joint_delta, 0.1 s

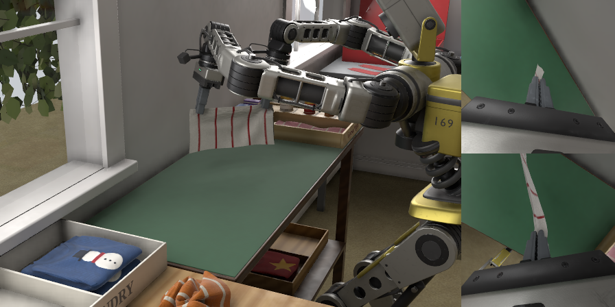R joints 104 5 -87 83 98 -83 23, 442 92 196, 14 20 -97, 83 -56 0, 2. L joints 104 36 -91 77 85 -101 95, 550 250 197, 13 20 -97, 83 -56 0, 2. Torso joints 297. Base. Camera -535 1540 678, 57 -75 -34, -80 -61 1

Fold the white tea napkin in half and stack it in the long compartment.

R501499500500501499501498 L500501500502499501500498 B500500427
